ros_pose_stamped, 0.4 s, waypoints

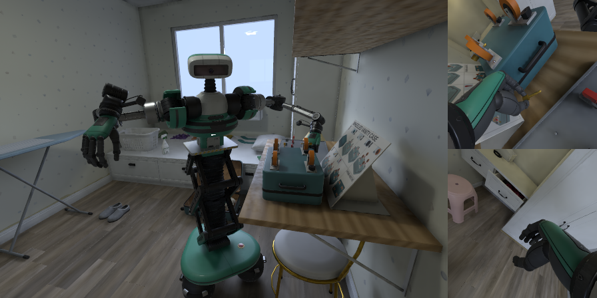R 423 -490 1116, 1 1 -100, 82 -57 0, 42, tips 15 18 125, 21 75 125, 4 76 125, -12 76 122, -28 78 109. L 310 440 918, 1 0 -100, -50 87 -1, 1, tips 15 -36 124, 16 -59 126, 6 -45 63, -10 -42 56, -22 -42 51. Base. Camera 1138 -412 1336, -88 38 -30, 41 91 -4
right_pose: {position: {x: 0.4227, y: -0.4899, z: 1.1164}, orientation: {x: -0.886, y: -0.464, z: -0.005, w: 0.002}}
right_gripper: {position: 0.0420}
right_thumb: {thumb_x: 0.0150, thumb_y: 0.0183, thumb_z: 0.1245}
right_index: {index_x: 0.0210, index_y: 0.0748, index_z: 0.1248}
right_middle: {middle_x: 0.0041, middle_y: 0.0758, middle_z: 0.1250}
right_ring: {ring_x: -0.0124, ring_y: 0.0763, ring_z: 0.1218}
right_little: {little_x: -0.0276, little_y: 0.0778, little_z: 0.1091}
left_pose: {position: {x: 0.3096, y: 0.4397, z: 0.9183}, orientation: {x: -0.257, y: 0.966, z: -0.002, w: 0.004}}
left_gripper: {position: 0.0010}
left_thumb: {thumb_x: 0.0150, thumb_y: -0.0357, thumb_z: 0.1243}
left_index: {index_x: 0.0165, index_y: -0.0587, index_z: 0.1261}
left_middle: {middle_x: 0.0064, middle_y: -0.0446, middle_z: 0.0628}
left_ring: {ring_x: -0.0104, ring_y: -0.0423, ring_z: 0.0560}
left_little: {little_x: -0.0221, little_y: -0.0421, little_z: 0.0506}
base: {forward: 0.0000, left: 0.0000, turn_left: 0.000}

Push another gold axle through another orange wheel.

right_pose: {position: {x: 0.4229, y: -0.4900, z: 1.1163}, orientation: {x: -0.886, y: -0.464, z: -0.005, w: 0.002}}
right_gripper: {position: 0.0421}
right_thumb: {thumb_x: 0.0150, thumb_y: 0.0187, thumb_z: 0.1238}
right_index: {index_x: 0.0210, index_y: 0.0750, index_z: 0.1248}
right_middle: {middle_x: 0.0041, middle_y: 0.0759, middle_z: 0.1250}
right_ring: {ring_x: -0.0125, ring_y: 0.0765, ring_z: 0.1217}
right_little: {little_x: -0.0275, little_y: 0.0776, little_z: 0.1091}
left_pose: {position: {x: 0.3132, y: 0.4378, z: 0.9892}, orientation: {x: -0.270, y: 0.963, z: -0.004, w: 0.004}}
left_gripper: {position: 0.0004}
left_thumb: {thumb_x: 0.0180, thumb_y: -0.0517, thumb_z: 0.1193}
left_index: {index_x: 0.0186, index_y: -0.0430, index_z: 0.1206}
left_middle: {middle_x: 0.0064, middle_y: -0.0446, middle_z: 0.0627}
left_ring: {ring_x: -0.0106, ring_y: -0.0425, ring_z: 0.0559}
left_little: {little_x: -0.0217, little_y: -0.0421, little_z: 0.0505}
base: {forward: 0.0001, left: 0.0001, turn_left: 0.000}
